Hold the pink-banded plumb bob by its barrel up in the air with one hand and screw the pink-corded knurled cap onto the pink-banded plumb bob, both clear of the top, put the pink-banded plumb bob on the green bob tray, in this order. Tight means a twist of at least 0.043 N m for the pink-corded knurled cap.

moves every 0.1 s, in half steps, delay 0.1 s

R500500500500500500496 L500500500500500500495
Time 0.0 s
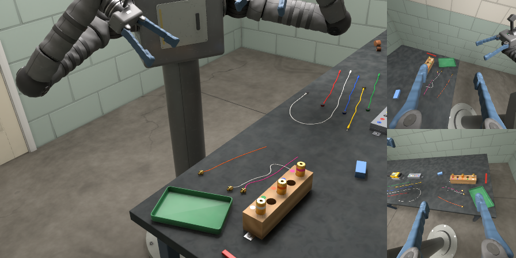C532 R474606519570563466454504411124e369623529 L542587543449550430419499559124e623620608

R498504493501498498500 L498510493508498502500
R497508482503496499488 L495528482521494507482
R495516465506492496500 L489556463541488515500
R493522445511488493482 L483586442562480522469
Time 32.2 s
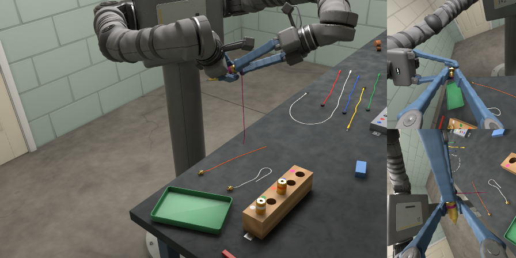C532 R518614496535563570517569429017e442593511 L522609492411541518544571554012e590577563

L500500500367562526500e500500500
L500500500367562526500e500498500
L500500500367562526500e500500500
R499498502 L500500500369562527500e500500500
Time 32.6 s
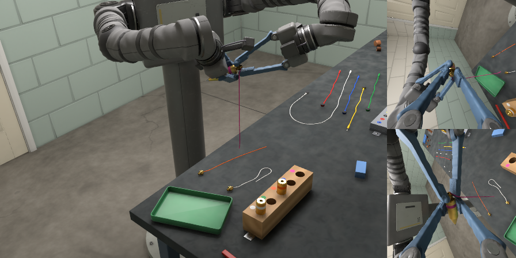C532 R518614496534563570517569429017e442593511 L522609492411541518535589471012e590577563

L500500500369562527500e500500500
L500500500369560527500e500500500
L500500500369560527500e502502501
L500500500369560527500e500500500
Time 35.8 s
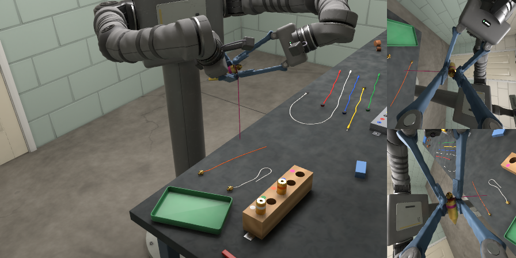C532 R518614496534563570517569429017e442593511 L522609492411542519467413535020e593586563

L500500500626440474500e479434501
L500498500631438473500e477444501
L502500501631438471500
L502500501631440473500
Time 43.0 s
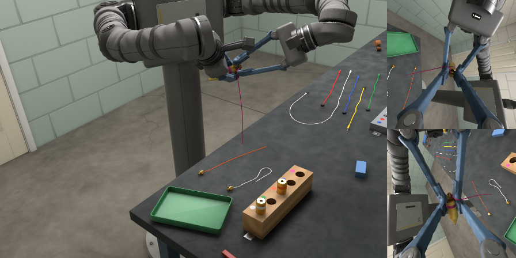C532 R518614497534563570517569430017e442593511 L522610492411542518475422557019e593587563

hold
hold
hold
hold
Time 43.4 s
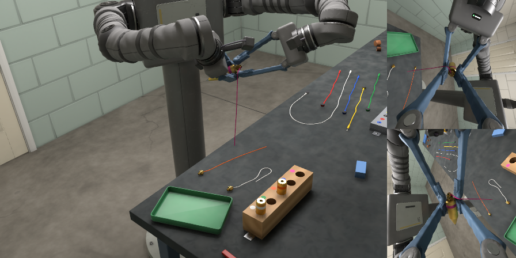C532 R518614496534563570517569429017e442593511 L522610492411542519475422557019e593587563

hold
hold
hold
hold
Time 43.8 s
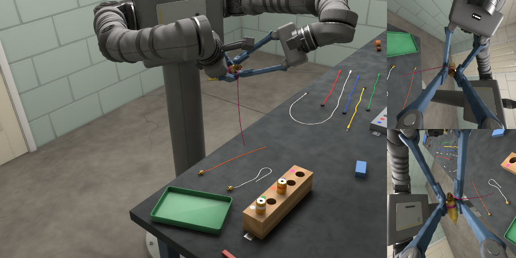C532 R518614496534563570517569429017e442593511 L522610492411542519475422557019e593587563

L500500500532486493500
L500500500563470487500
L499500502597454479500e494462504
L497500501615446476500e486440504
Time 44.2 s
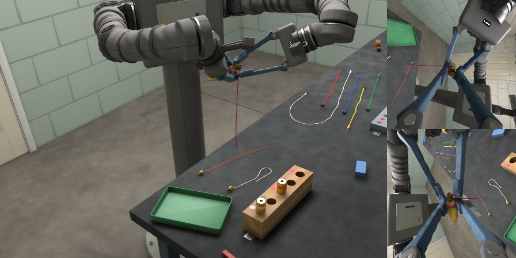C532 R518614496534563570517569429017e442593511 L522610492411542519467413535019e592586563

L500500500626440474500e479432501
L501498498631438473500e477442501
L503498499631438473500e481460500
L502500501631440473500e485474499
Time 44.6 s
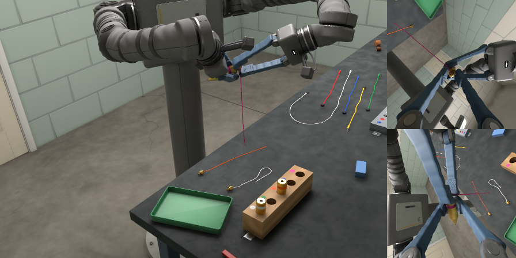C532 R518614496534563570517569429017e442593511 L522609492411541518455423455019e590576563

L500500500631440473500
L500500500631440471500
L500498500631440471500
L500500500631440473500e490486499
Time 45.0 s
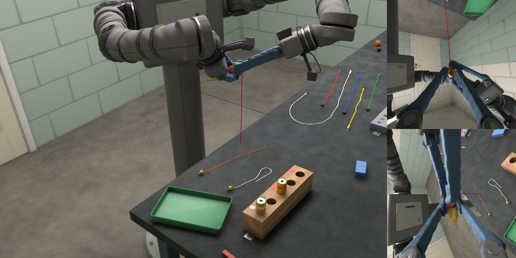C532 R518614496534563570517569429017e442593511 L522609492411541518474488404019e587572563

L500500500631438473500e496494501
L500500500631438473500e502502501
L500500500631438473500
L500500500631438473500e500502500
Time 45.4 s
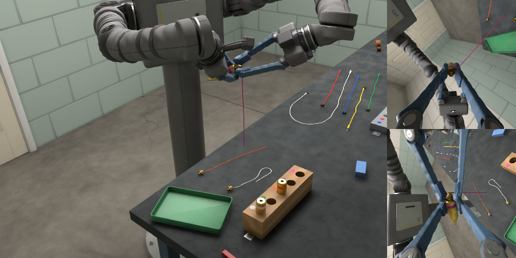C532 R518614496534563570517569429017e442593511 L522609492411542518513562422019e586570563

L500500500633440474500e503506499
L500500500633440474500e501506498
L500500500633438474500e501504498
L500500500631438473500e500498500
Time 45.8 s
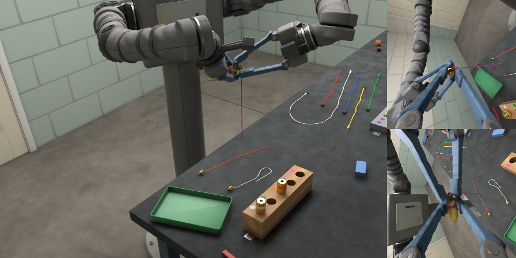C532 R518614496534563570517569429017e442593511 L522609492411542518542591497019e586570563

L499500502631438473500e500498500
L500500500631438473500e500500500
L500500500631438473500e498500499
L500500500631438473500e501504498
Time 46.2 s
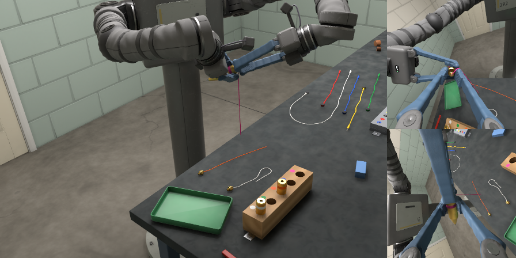C532 R518614496534563570517569429017e442593511 L522609492411542518540554574019e586570563

L500500500633438474500e500502500
L500500500630440475500e500500500
L500500500624442475500e494494498
L500500500611448477500e490488499
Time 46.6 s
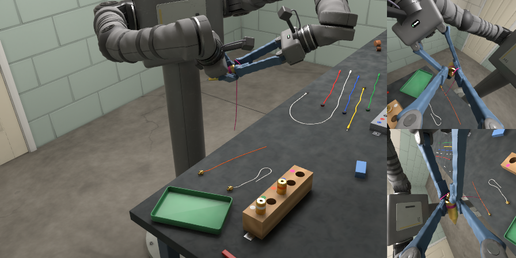C532 R518614496534563570517569429017e442593511 L522610492411542518510478597019e586570563

L500500500586460482500
L499500502561472488490
L500500500533484494500
hold
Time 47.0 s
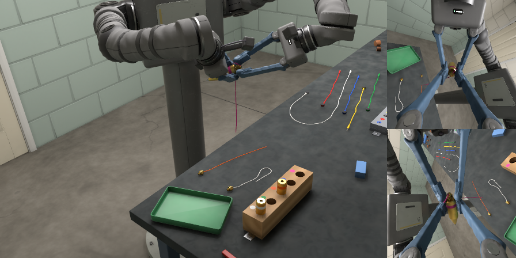C532 R518614496534563570517569429017e442593511 L522610492411542519485435574019e584568562

L500500500
hold
L502500501500500500495
hold
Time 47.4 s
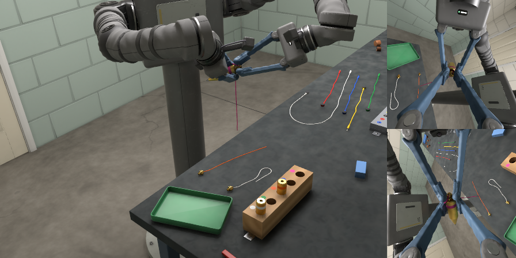C532 R518614496534563570517569429017e442593511 L521609492411541518483432571013e584568563

hold
hold
hold
L500500500469514505500
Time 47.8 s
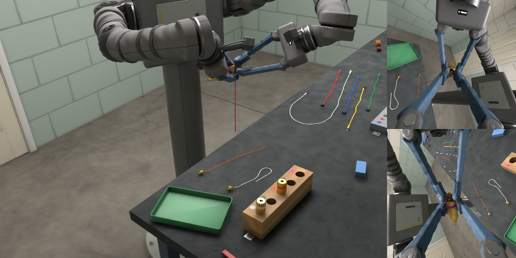C532 R518614496534563570517569430017e442593511 L522609493411541518483432571012e584568563

L500500500437530513500
L500500500403546519500
L501502498385554524500
L500502500374558526500
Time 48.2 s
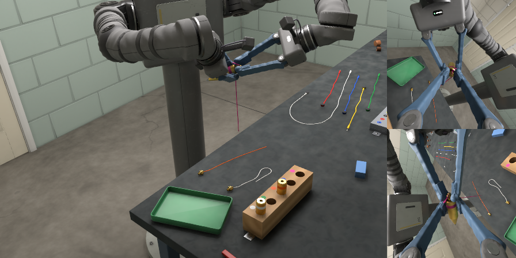C532 R518614496534563570517569430017e442593511 L522609492411542519502464593012e585569563

L500500500369560527500
L502500501369562527500
L500500500369562527500
L500500500369562527500
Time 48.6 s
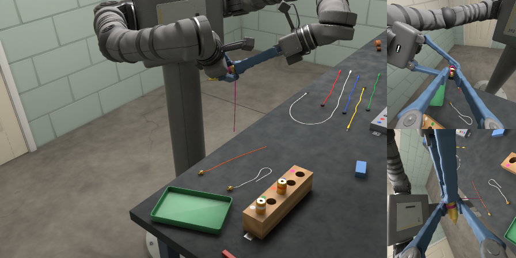C532 R518614496535563570517569430017e442593511 L521609493411542518536541584012e589573563

L500502500369562527500e509522499
L500500500369562527500e503508499
L500500500369562527500e499502497
L500500500367562526500e498502499
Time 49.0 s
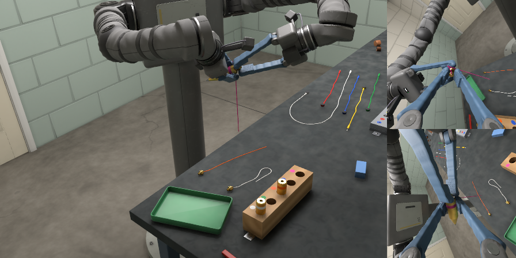C532 R518614496534563570517569430017e442593511 L521610492411541518544589514012e591577563

L500500500367562526500e498500499
L500500500367562526500e498500499
L500500500369562527500e500502500
L500500500369562527500e498500499
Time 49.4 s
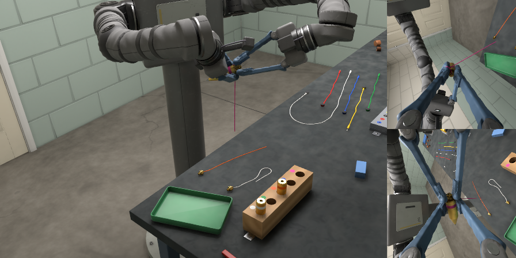C532 R518614496534563570517569430017e442593511 L521610493411542518520572434012e590578563

L500500500369562527500e498500499
L500500500369562527500e500500500
L500500500369562527500e500500500
L500500500369562527500e500498500
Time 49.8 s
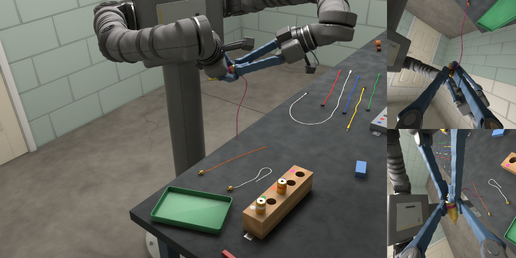C532 R518614496534563570517569430017e442593511 L521609493411542519481503402012e590578563

L500500500369562527500e500496500
L500500500369562527500e500500500
L500500500369562529500e502500501
L500502500369562529500e504510501
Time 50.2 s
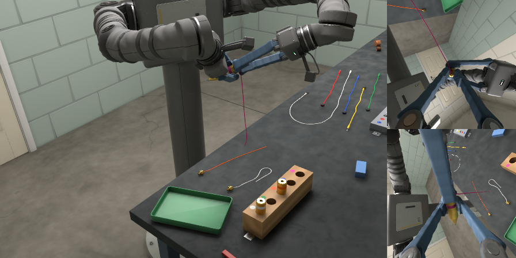C532 R518614496535563570517569429017e442593511 L521609493411542519456432441012e590578563

L502502501369560527500
L502500501376556525500
L502500501389552523500
L500500500414540518500
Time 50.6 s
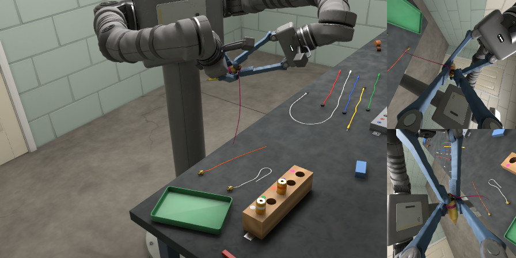C532 R518614497534563570517569430017e442593511 L521610493411542518462410521012e591580563

L500500500439530514510e508542496
L500500500466516508507e507536498
hold
hold
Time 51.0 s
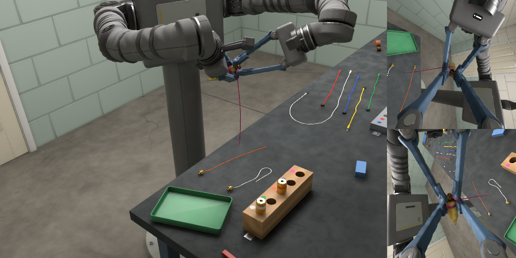C532 R518614496534563570517569429017e442593511 L521610493411542518475421556013e593586563

L500500500
hold
hold
L500500500
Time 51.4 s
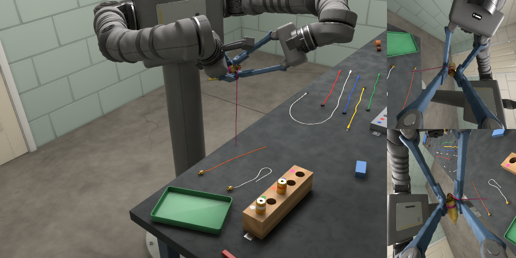C532 R518614496534563570517569429017e442593511 L521610492411542518475422557020e593587563

hold
hold
hold
hold
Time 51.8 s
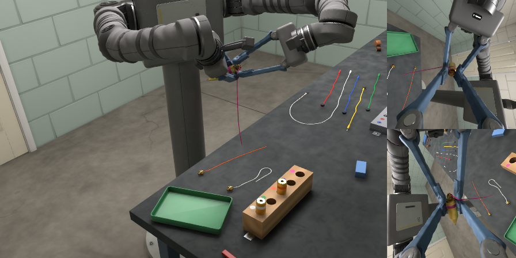C532 R518614496534563570517569429017e442593511 L521610492411542518475422557020e593587563

hold
hold
L500500500504498499500
L500500500532486493500
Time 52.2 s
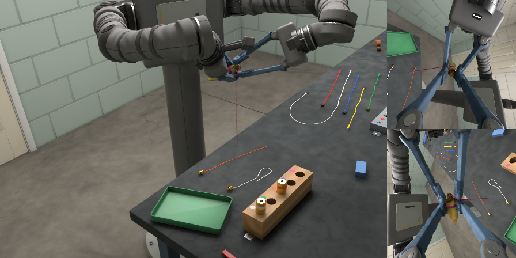C532 R518614496534563570517569429017e442593511 L521610492411542518475421557020e593587563

L500500500563470487500
L499500502595456480500e493464502
L499500502615446476500e484438503
L500500500624442473500e479434501
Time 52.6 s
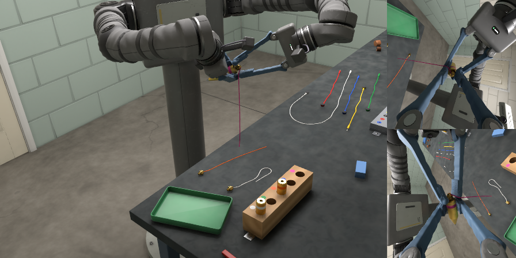C532 R518614496534563570517569429017e442593511 L521610493411542519461409517020e592585563

L501498498629438472500e477442501
L503498499631438473500
L500500500631438473500
L500500500631440473500
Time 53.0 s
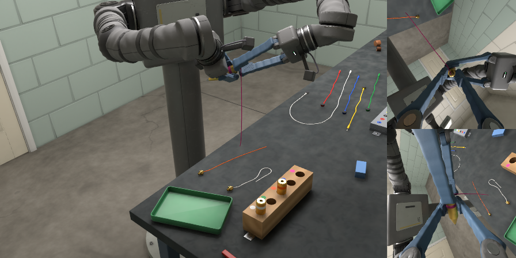C532 R518614496534563570517569429017e442593511 L522610492411541518457435437020e589575563

L500500500631440473500
L500500500631440473500
L500500500631440473500e492490499
L500500500631438473500e496496499
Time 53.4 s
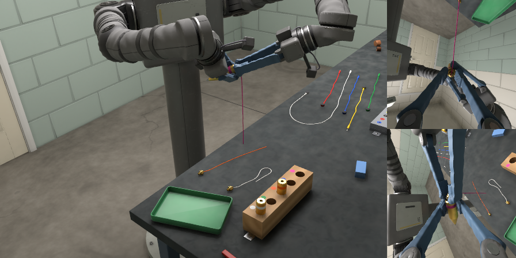C532 R518614496534563570517569429017e442593511 L521610493411541518483508402020e586570563

L500500500631438473500e502504501
L500500500633438474500
L500500500633440474500e501502498
L500500500633440474500e499502497
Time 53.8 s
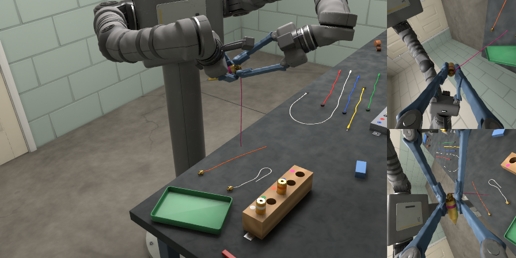C532 R518614496534563570517569429017e442593511 L522610492411541518522575437020e586570563

L500500500631440473500e501504498
L500500500631440473500e502504501
L500500500631438473500e500500500
L500500500633438474500e500500500
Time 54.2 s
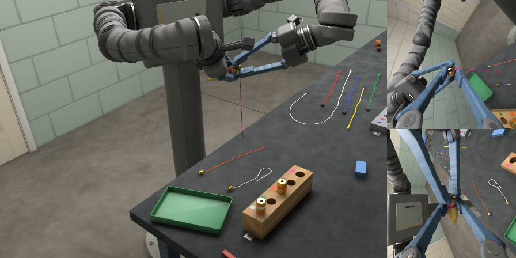C532 R518614496534563570517569429017e442593511 L521610492411542518545588518020e586570563

L500500500633438474500e500500500
L499500502633438474500e498498499
L500500500631440473500e500502500
L500500500631440473500e502502501
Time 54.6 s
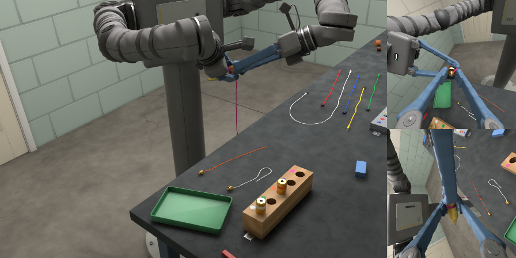C532 R518614496534563570517569429017e442593511 L522610492411541518535536587020e586570563

L500500500629440472500e500502500
L500500500624442475500e496494501
L500500500611448477500
L500500500586460482500
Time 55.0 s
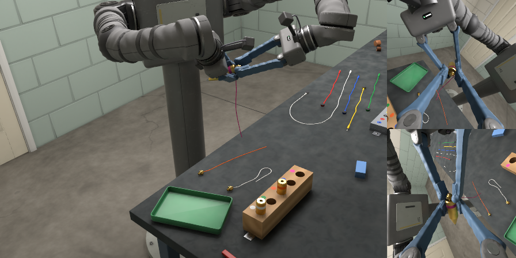C532 R518614496534563570517569429017e442593511 L522610492411541519501461592020e586570563

L500500500561472486490
L500500500534484492500
hold
hold
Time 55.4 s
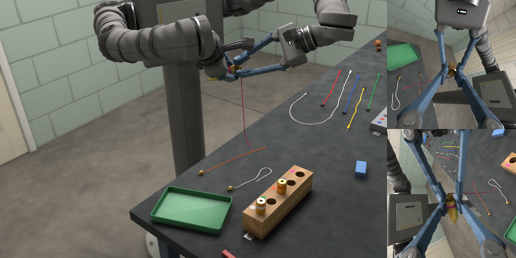C532 R518614496534563570517569429017e442593511 L521610493411542519484433572014e584568562

L502500501500500500495
hold
hold
hold
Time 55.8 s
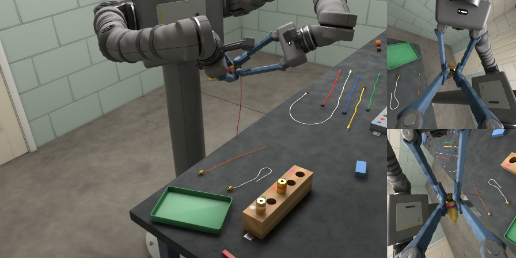C532 R518614496534563570517569429017e442593511 L521610493411542519483432572012e584568562

hold
L501500498468514507500
L501500498437528513500
L500500500403544521500
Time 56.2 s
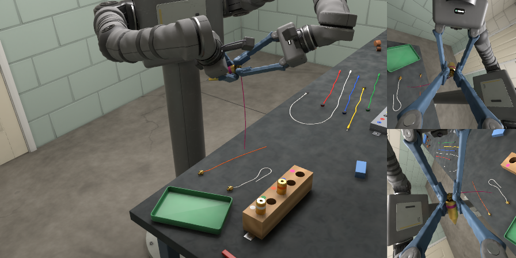C532 R518614496534563570517569429017e442593511 L521610493411542519488439578012e584568563

L500500500385554524500
L500500500374560526500
L500500500369562527504
L500500500369562527500
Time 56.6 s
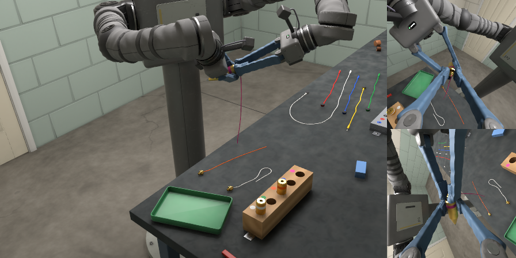C532 R518614496534563570517569430017e442593511 L521610493411542518521502598012e587571563

L502500501369562527500
L500500500369562527500
L500502500369562529500e511524499
L502500501369562529500e504512499
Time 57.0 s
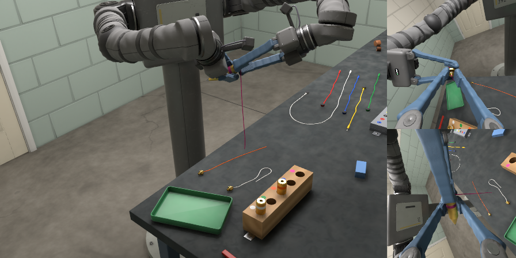C532 R518614496534563570517569430017e442593511 L521610493411542518545571554012e590576563

L502500501369562527500e501506498
L502500501369562527500e500502500
L500500500369562527500e500500500
L500500500369562527500e498496499
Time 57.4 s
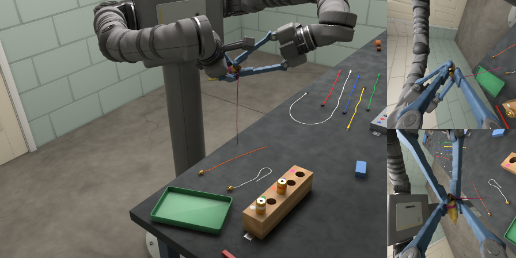C532 R518614497534563570517569429017e442593511 L521610493411541519535589471012e590578563

L500500500367560526500e500498500
R498498499500500500500 L500500500367560526500e500500500
L502500501369560527500e500498500
L502502501369562527500e498500499
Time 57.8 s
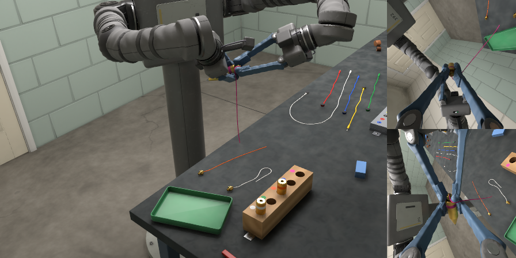C532 R518614496534563570517569430017e442593511 L521610493411542518501542409012e590577563

L502500501369562527500e500502500
L502500501367562526500e500500500
L503500499367562526500e500500500
L500500500367562526500e500502500
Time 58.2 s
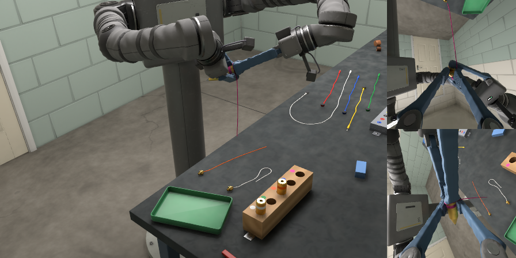C532 R518614496534563570517569430017e442593511 L521610493411542519465464413012e590578563

L501500498369560527500e500502500
L502500501369560527500e504510499
L502500501371560528500e508522501
L502500501378558526500e511530499
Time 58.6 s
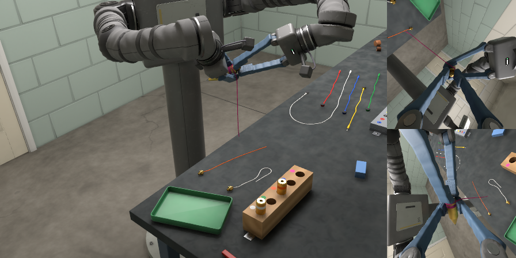C532 R518614496534563570517569430017e442593511 L521610493411542518455413480012e591578563

L503502499389552523500e509532499
L500502500414540518500e509530499
L502500501439528514510e509542499
L502500501466516508507e507538498
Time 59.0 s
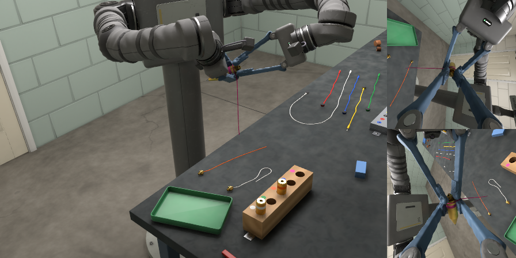C532 R518614496534563570517569430017e442593511 L521610493411542518471417547012e592583563

hold
hold
hold
hold
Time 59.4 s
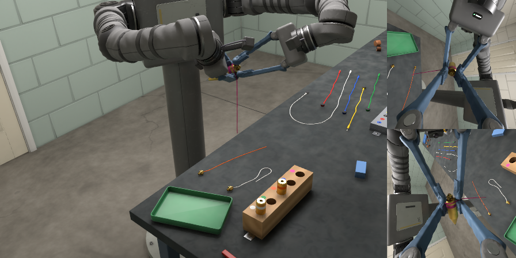C532 R518614496534563570517569429017e442593511 L521610493411542518475422557020e593587563

hold
hold
hold
hold
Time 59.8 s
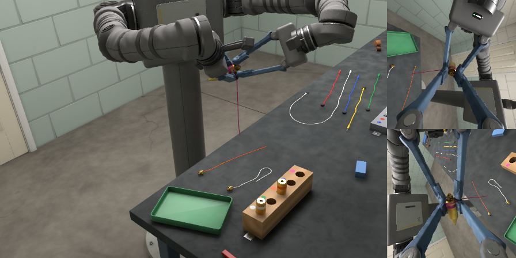C532 R518614496534563570517569429017e442593511 L521610493411542518475421556020e593588563

hold
hold
hold
L500500500530486493500
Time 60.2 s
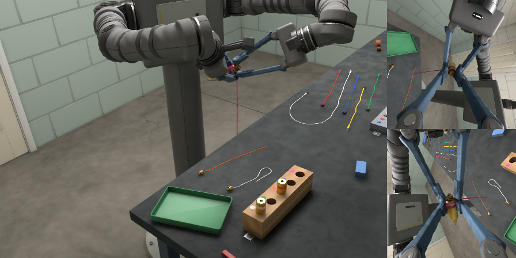C532 R518614496534563570517569430017e442593511 L521610493411542519475421556020e593588563

L500500500563470487500
L500500500597454481500e491462501
L498500499615446476500e482438503
L500498500626442474500e477432501
